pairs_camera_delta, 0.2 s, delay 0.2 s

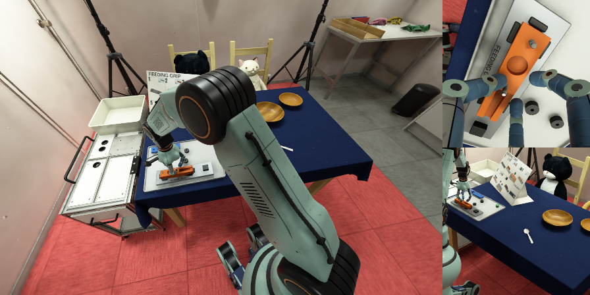R -217 94 726, 0 65 76, -18 -75 64, 34, tips 0 -21 145, 23 14 146, -23 13 147. Camera 679, 0 -63 -78

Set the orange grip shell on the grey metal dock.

position x=+0 y=+5 z=+6 rotation rx=+1.0 ry=+0.2 rz=+0.0 grip=+15 thumb thumb_x=+0 thumb_y=-24 thumb_z=+5 index index_x=+1 index_y=+0 index_z=+0 middle middle_x=+0 middle_y=+0 middle_z=+0
